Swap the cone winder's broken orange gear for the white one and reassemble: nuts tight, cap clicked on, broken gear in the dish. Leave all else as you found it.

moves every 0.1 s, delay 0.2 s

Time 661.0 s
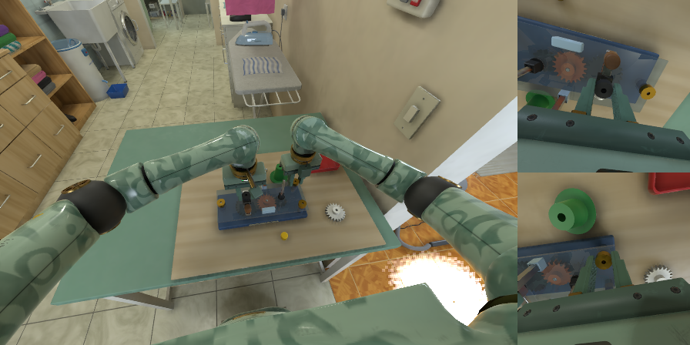C551 R532635348500600500590500543024e588585303 L492629332500600500407500463027e431574292 E490551

R499499499500445499500 L500499500500445501500
R499499499500445499500 L500499500500445501500
R499499499501445500500e497504497 L500499500500445502500
R499499499501445500500 L500499500500445502500
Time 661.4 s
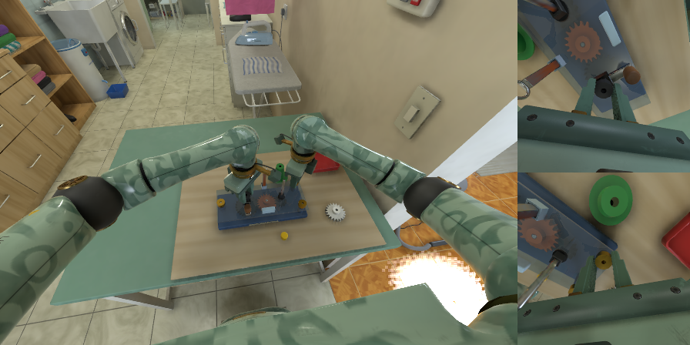C551 R532635348500600500533500594024e588585302 L492629331501600501461501408027e430572293 E490551

R499499499501445500500 L500499500499445501500
R499499499501445499500 L500499500500445501500
R499499499501445499500 L500499500500445501500e500496502
R499499499500445500500 L500499500500445501500
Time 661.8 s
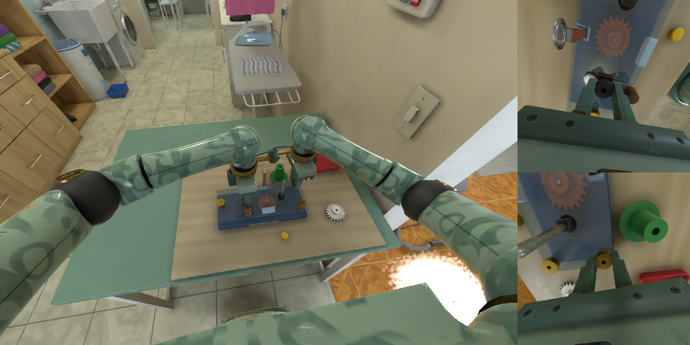C551 R532635348500600500456500590024e587586302 L492629332500600500539500408027e430569295 E490551

R499499498500445500500e498505497 L500499500500445500500
R500499498500445500500 L500499500500445500500
R500499498500444500500 L500499500500445501500
R500499498500444500500 L500499500500445501500
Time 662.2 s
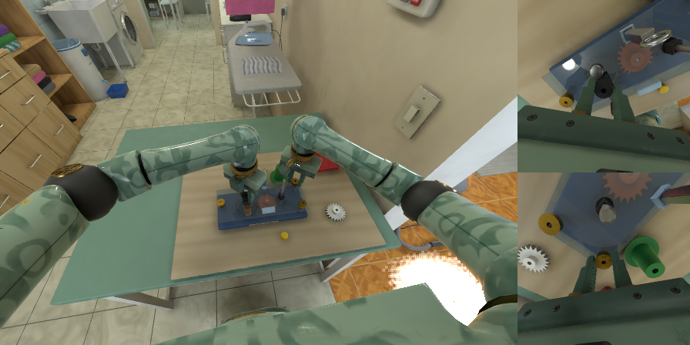C551 R532635348500600500409500541024e587587301 L492629332500600500589500454027e430567295 E490551

R500499498500445499500 L500499500500445501500
R500499498500445499500e497503498 L500499500500444501500
R500499499500445499500 L500499500500444501500
R500499499500453499500 L500499500500453501500
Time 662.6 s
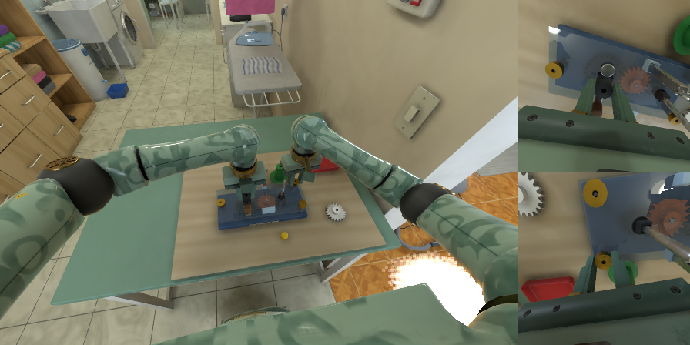C551 R532635348500600500411500454024e586588300 L492629331500600500592500540027e430563296 E490551

R501499499500473499500 L500499500500474501500
L500499500500491501500
hold
hold
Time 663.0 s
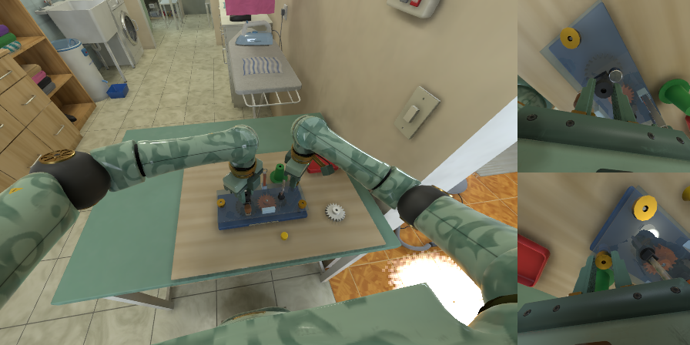C551 R532635348499600500446499416024e586589300 L491629331501600500559500580027e429561297 E490551

R501499499500501499510 L501499500500501501510
R501499499500501499509 L501499500500501501509
hold
R500500499
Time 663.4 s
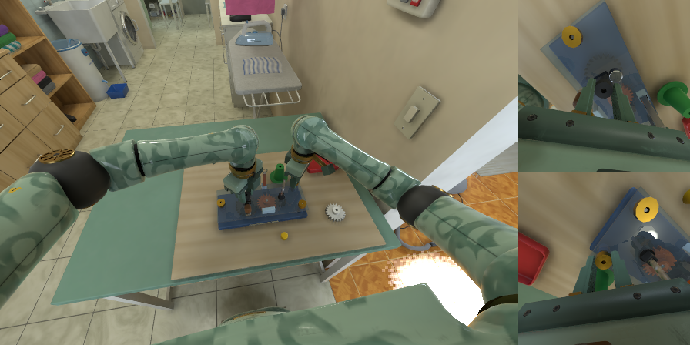C551 R532635348499600500447499415034e586589300 L492629332501600500558500581036e430561297 E490551

R499500499500508500500 L499499500500508500500
R500500499500528500500 L499499499500529500500
R500499500500546500500 L500500499499547500500
R500499500500554501500e500500500 L500500499499554500500
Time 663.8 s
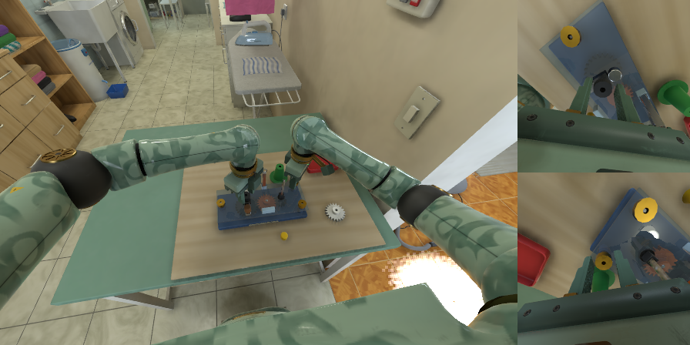C551 R532635348500600500439500421033e586588301 L492629332500600500565500576036e430562297 E490551

R500499500500555501500 L500500500500555499500
R500500499500555500500 L500500499500555499500
R500500500500555500500 L500500499500555500500
R500500500500555500500 L500499500500555500500
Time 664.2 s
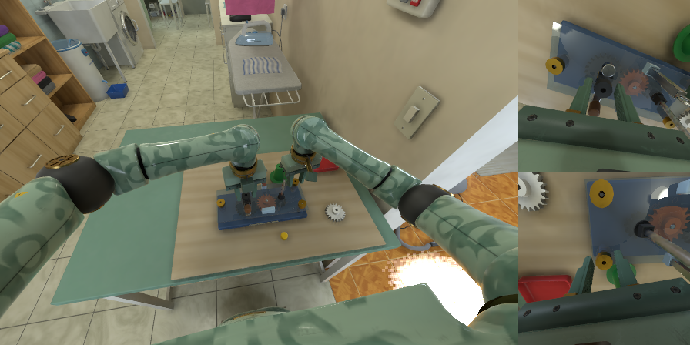C551 R532635348499600500401499485033e586588301 L492629332500600500600500509036e430565296 E490551

R500499500500555500500e501500501 L500500499500555499500
R500499499500555500500 L500500499500555499500
R500500499500555501500 L499500499500555500500
R500499500500556501500 L500499500500555500500
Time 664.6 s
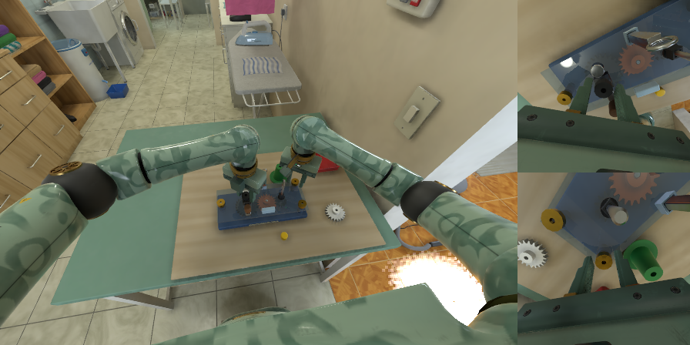C551 R532635348500600500420500559033e587587302 L492629331500600500576500435036e430568295 E490551

R500499500500555500500e500499500 L501500499499555500500
R500499500500555500500 L500499499500555500500
R500500499500555501500 L500500499500555499500
R500499500500555501500 L500500500500555499500
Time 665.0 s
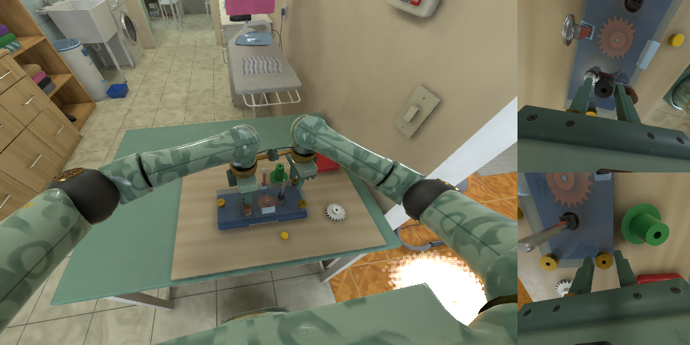C551 R531635348500600500486500599033e587586302 L492629332500600500507500400036e430570294 E490551

R500500500500554500500 L500499500500555499500e502509496
R500500500500555500500 L500500499500555500500
R500499499500555501500e500500500 L500500499500554499500
R500499499500555501500 L500500499500554499500
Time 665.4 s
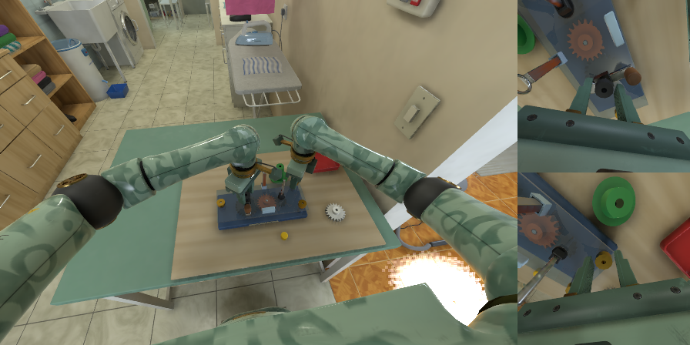C551 R532635348501600500561499579033e588584303 L491629332500600500434500425036e431573293 E490551

R500500499500555501500 L500500499500555499500
R500500500500555501500 L500499500500555500500
R500499500500546500500 L501499500500547500500
R500499500500526500500 L501500499500527500500
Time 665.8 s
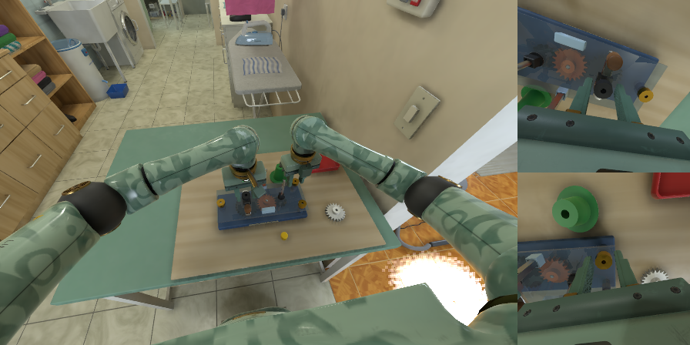C551 R532635348500600500598500521033e588584303 L491629331500600500401500484036e431575292 E490551

L500500499
R500500499500501500500
hold
hold
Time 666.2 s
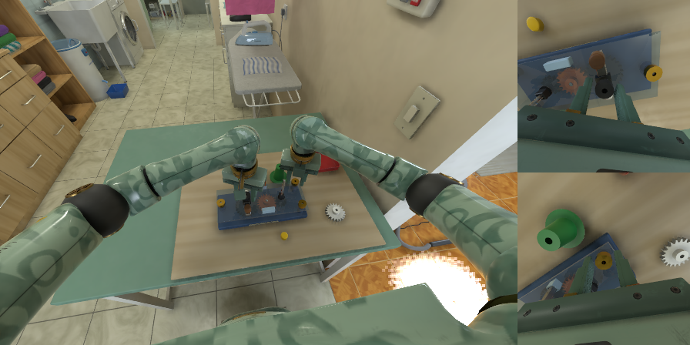C551 R532635348500600500598500479033e589583303 L492629331500600500404500527036e432576292 E490551

R500499500500500501467 L500500500500500500464
hold
R500499499500500500500
hold
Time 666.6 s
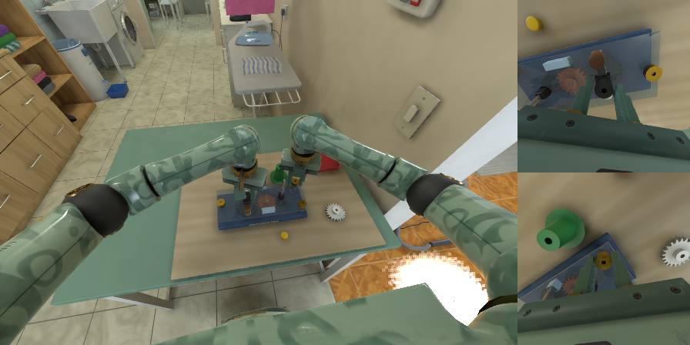C551 R532635348500600500598500479025e589583303 L491629332500600500404500527027e432576292 E490551

R500499499500492500500 L500499499500492500500
R500499500500471500500 L500499499500471500500
R500499500500453500500e497504498 L500499499500454500500
R500499500500447499500 L500499499500446500500
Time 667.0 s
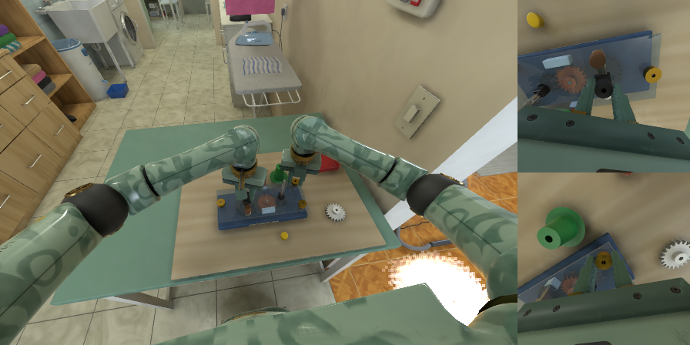C551 R532635348500600500600500496024e589583303 L491629332500600500401500510027e431575292 E490551

R500499500500446499500 L500499499500445501500
R500499499500445499500 L500499500500445501500
R500499499501445499500 L500499500500445501500
R500499499501445499500e497504498 L500499500500445502500e500497502
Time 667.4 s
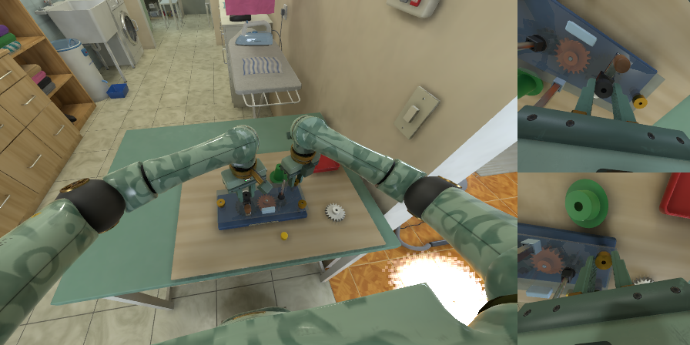C551 R532635348500600500580500560024e588585303 L491629332500600500416500445027e431574292 E490551

R500499499501445499500 L499499500500445502500
R499499499501445499500 L499499500500446502500
R499499499501445499500 L499499500500445501500
R500499499501445499500e498503498 L499499500500445501500
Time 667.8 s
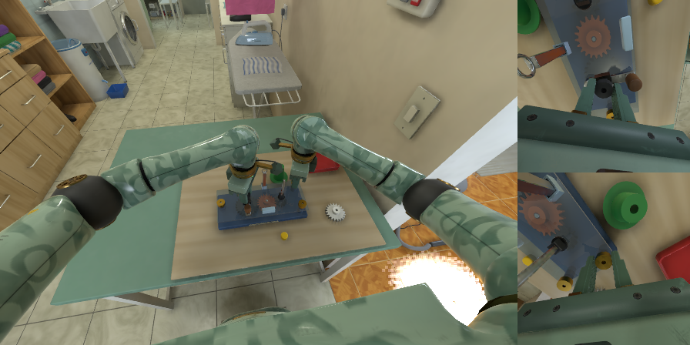C551 R532635348500600500504500600025e587586302 L491629332500600500490500401027e430571293 E490551

R500499499501445499500 L499499500500445501500
R500499499501445499500 L499499500500445501500
R500499499501445499500 L499499500500445501500
R500499499500444500500e498504498 L499499500500444501500
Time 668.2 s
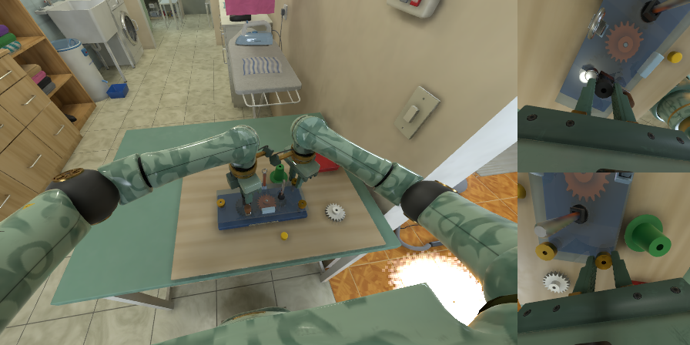C551 R532635348500600500432500573025e587587302 L491629332500600500564500423027e430569295 E490551

R500499499500444500500 L499499500500445501500
R500499499500445499500 L499498500500445501500
R500499499500445499500 L499498500500445501500
R500499499500445499500 L499498500500445501500
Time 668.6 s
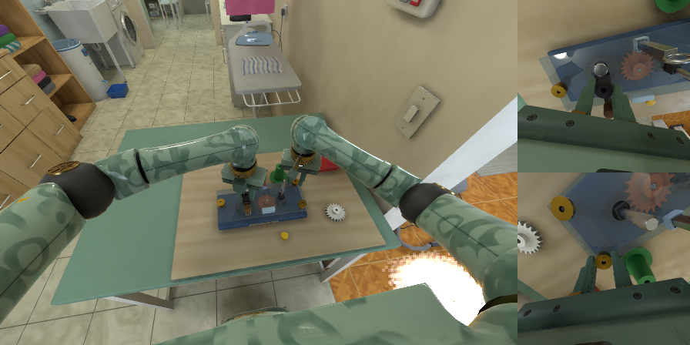C551 R532635348500600500400500502025e586588301 L491629331501600500600499491027e429566296 E490551

R500499499500445499500e498503498 L499498500499445501500
R500499499501445499500 L499498500499445501500
R500499499501453499500 L499498500500453501500e502495502
R500499499500473499500 L499498500500473502500
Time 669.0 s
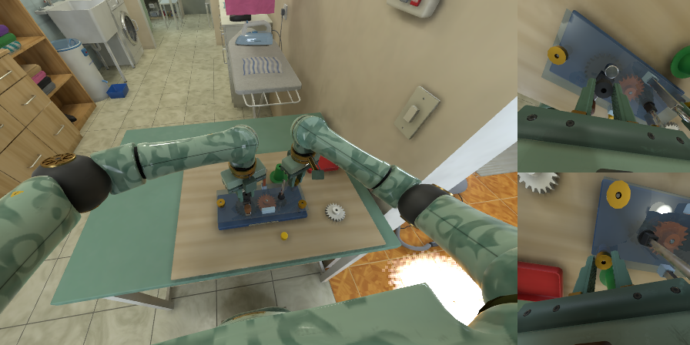C551 R531635348499600500428499430025e586589300 L491629331501600500576499565027e429562297 E490551

hold
hold
R500499499500500500510 L500498500500500501510
R500499499500500500509 L500498500500500501509
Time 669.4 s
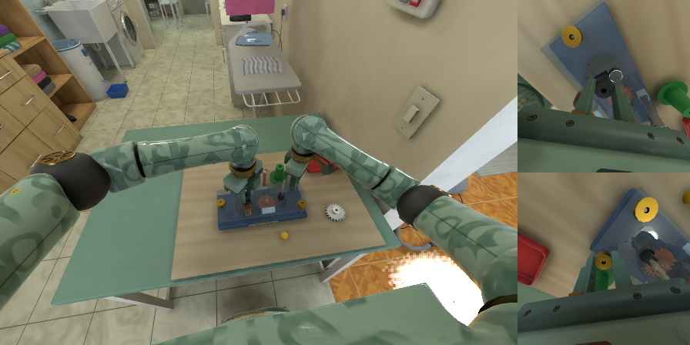C551 R531635348500600499447499415024e585589300 L491629331501600500558500581026e429562297 E490551

R500499499500502500500 L500499500499502500500
R501500500500518500500 L500500500499519500500
R500500500500539500500 L499500499500539500500
R500499500500552500500e500500501 L500500499500552500500
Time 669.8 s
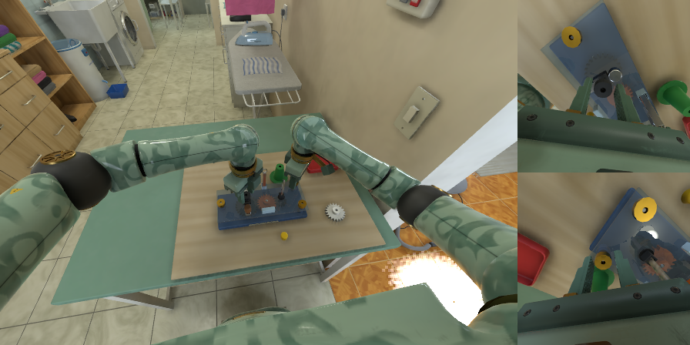C551 R532635348499600499439499421033e586589300 L491629332500600500566500575035e430562297 E490551

R500499500500555500500 L500500499500555500500
R500500499500555500500 L500500499500555500500
R500499500500555500500 L500499499500555499500
R500499500500555500500 L500499499499555499500
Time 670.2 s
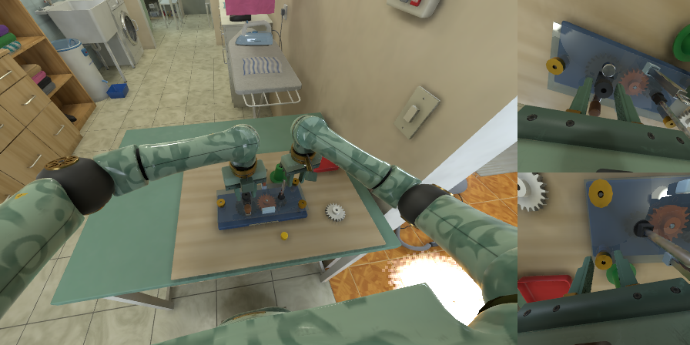C551 R532635348500600500401500485033e586588301 L491629332500600500600500509035e430565296 E490551

R500499500500555500500e501499500 L500500499499555500500
R500500499500554501500 L500500500500555500500
R500500499500554501500 L500500500500554499500
R500500500500555500500 L500500499500554499500
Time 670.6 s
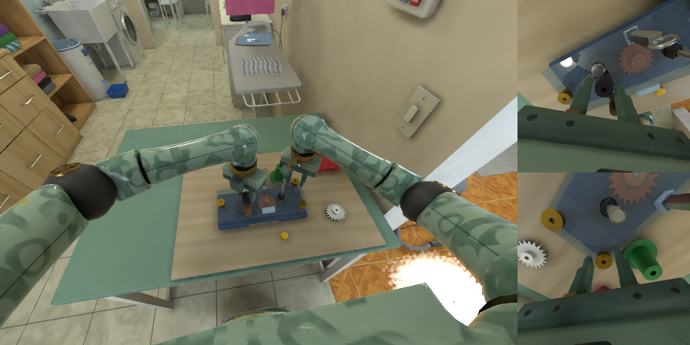C551 R532635348500600500415500552033e587587301 L491629332500600499582500443035e430567295 E490551

R500499500500556500500e500499501 L500500499500555500500
R500499500500555500500 L500499500500555500500
R500499499500554501500 L501500499500555499500
R500499499500555501500 L501500499500555499500
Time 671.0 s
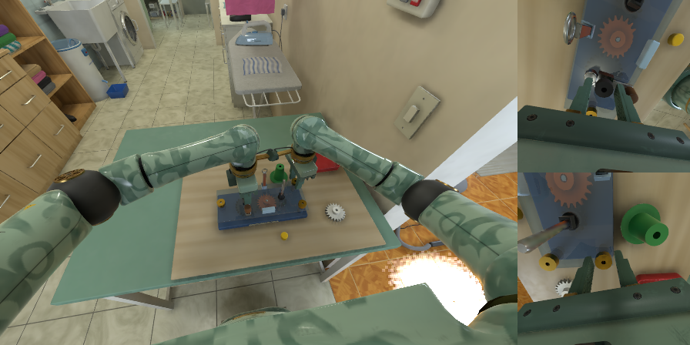C551 R532635348500600500487500599033e587586302 L491629332499600500508500400035e430570294 E490551

R500500499500555501500 L500500499500555499500
R500500500500555500500e500499501 L500499499500555499500
R500499500500555500500 L500499500500555499500
R499499499500555501500 L500500500500555500500
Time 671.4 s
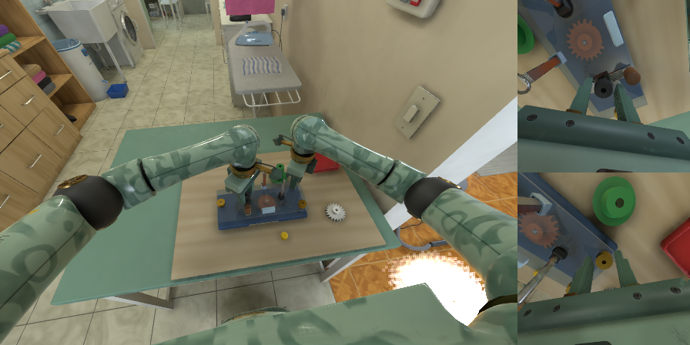C551 R532635348500600500561499579033e588585303 L491629331500600500434500425035e431573293 E490551

R500499499500554501500 L500500499500555500500
R500500500500554501500e500499501 L501500499500555499500
R500500500500554501500 L500499499500553499500
R500500499499537501500 L500499500500537499500
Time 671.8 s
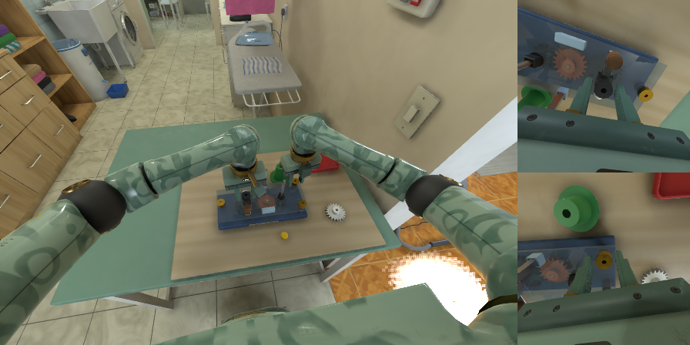C551 R531634348500600500599500512033e588584303 L491629331500600500400500495035e431575292 E490551

R501499499500516500500 L500500500500516500500
hold
R500499499500500500500
hold
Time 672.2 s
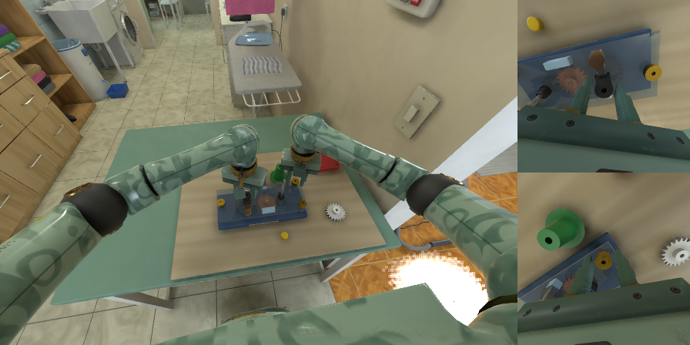C551 R532635348500600500598500478033e589583303 L492629332500600500404500528035e432576292 E490551

R500500500500500500466 L500499499500500500464
R500500500
hold
hold
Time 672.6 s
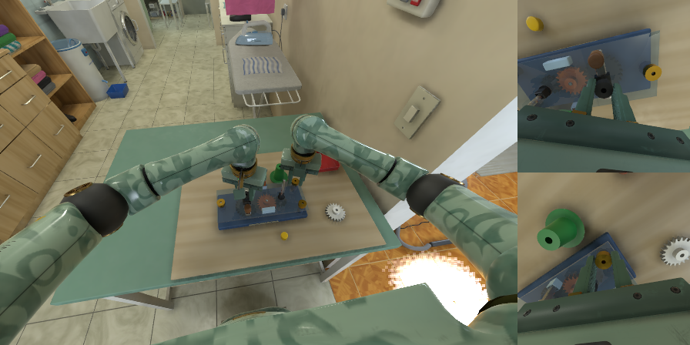C551 R532634348500600500598500478024e589583303 L491629332500600500404500527026e432576292 E490551

R500500500500498500500 L500499499500498500500
R500500500500482500500 L500499499500482500500
R500499500500461500500 L500499499500461500500
R500499500500448499500 L500499499500448501500
R500499500500446499500e497504498 L500499499500445501500e500497501
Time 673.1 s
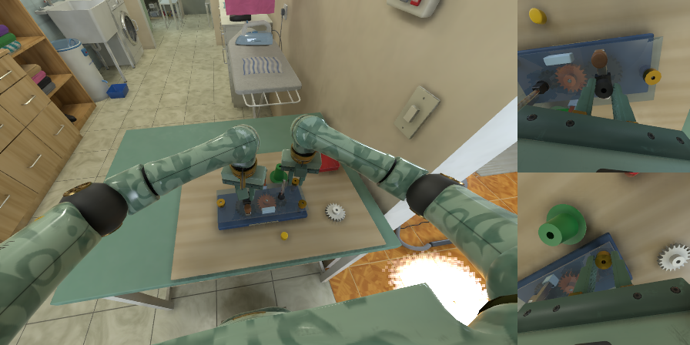C551 R532634348500600500600500505024e589583303 L491629332500600500400500501026e431575292 E490551

R500499500500445499500 L500498499500445501500
R500499500500445499500 L500498499500445502500
R500499500501445499500 L500498499500445502500
R500499500501445499500 L500498500500445502500
